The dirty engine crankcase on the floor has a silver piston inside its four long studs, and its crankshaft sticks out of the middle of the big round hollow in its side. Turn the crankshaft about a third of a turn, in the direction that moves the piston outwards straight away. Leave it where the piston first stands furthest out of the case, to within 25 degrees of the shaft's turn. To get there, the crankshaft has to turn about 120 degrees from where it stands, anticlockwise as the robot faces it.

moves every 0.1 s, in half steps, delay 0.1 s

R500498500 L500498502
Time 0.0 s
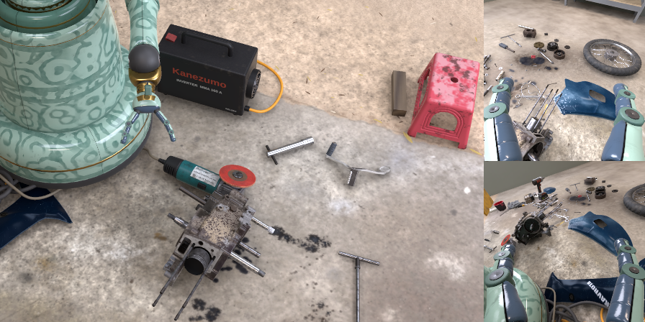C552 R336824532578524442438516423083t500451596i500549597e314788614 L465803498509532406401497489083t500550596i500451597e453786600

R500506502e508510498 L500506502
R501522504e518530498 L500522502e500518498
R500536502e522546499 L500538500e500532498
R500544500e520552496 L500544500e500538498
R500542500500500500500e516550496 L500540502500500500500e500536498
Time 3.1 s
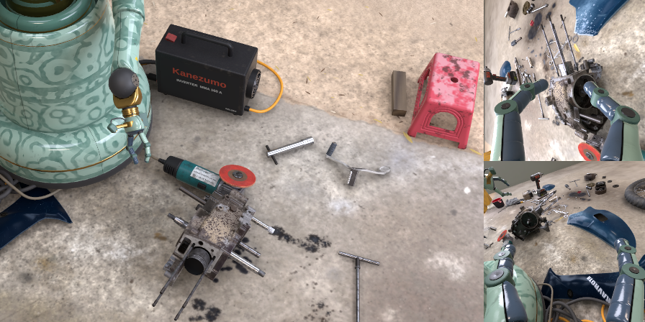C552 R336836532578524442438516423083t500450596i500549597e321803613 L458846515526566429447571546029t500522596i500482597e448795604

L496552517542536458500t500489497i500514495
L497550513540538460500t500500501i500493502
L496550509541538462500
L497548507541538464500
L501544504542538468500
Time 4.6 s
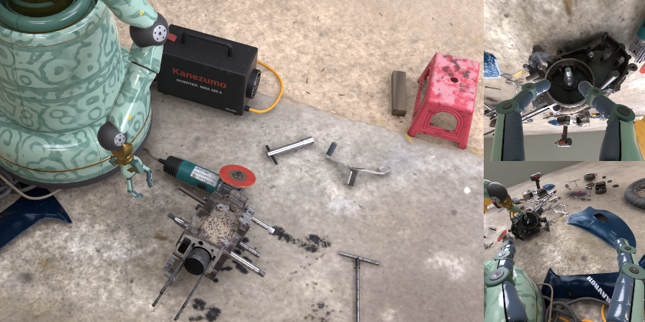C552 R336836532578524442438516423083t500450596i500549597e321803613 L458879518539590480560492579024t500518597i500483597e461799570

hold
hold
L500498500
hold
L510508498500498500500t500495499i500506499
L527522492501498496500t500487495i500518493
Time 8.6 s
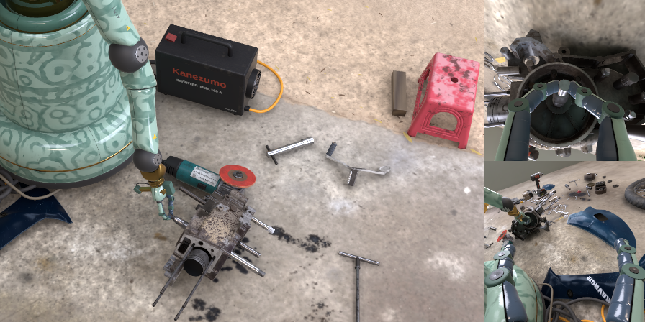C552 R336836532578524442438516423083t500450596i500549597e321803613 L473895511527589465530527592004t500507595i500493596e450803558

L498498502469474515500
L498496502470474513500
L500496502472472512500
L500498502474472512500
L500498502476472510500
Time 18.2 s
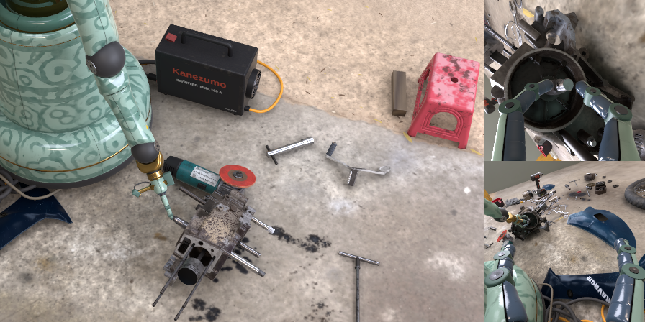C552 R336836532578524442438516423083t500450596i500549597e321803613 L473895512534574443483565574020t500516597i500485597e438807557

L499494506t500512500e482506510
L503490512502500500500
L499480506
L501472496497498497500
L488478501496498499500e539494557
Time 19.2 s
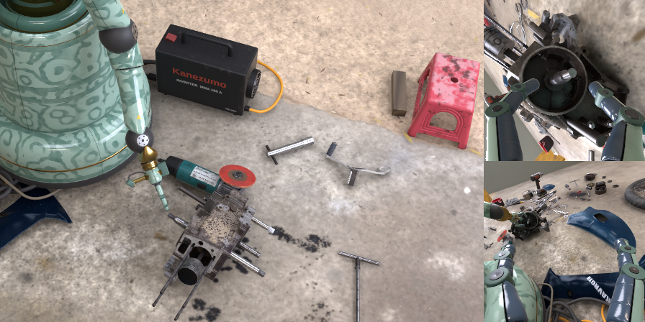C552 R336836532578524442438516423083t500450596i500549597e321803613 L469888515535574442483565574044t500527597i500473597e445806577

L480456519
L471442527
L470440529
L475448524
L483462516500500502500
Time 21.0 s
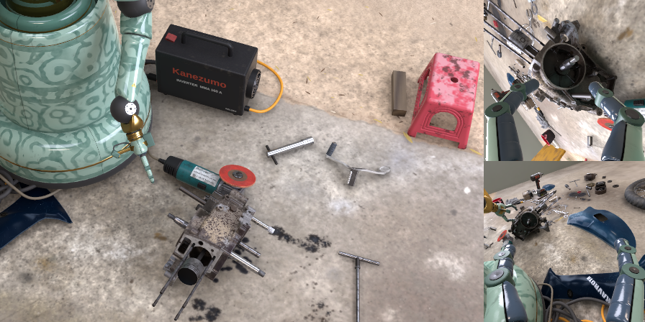C552 R336836532578524442438516423083t500450596i500549597e321803613 L461871523534574443482565574044t500527597i500473597e452798595

L500500500
hold
hold
L500498500
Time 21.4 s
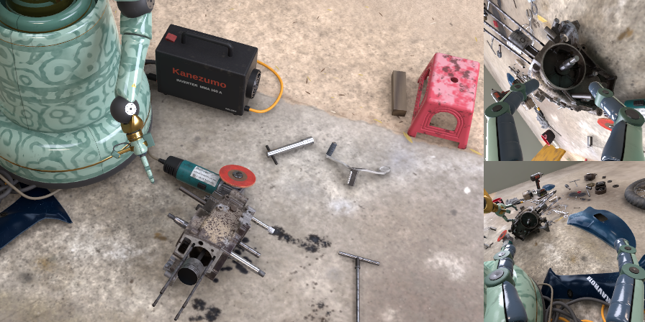C552 R336836532578524442438516423083t500450596i500549597e321803613 L461871523534574443482565574044t500527597i500473597e452798595

done
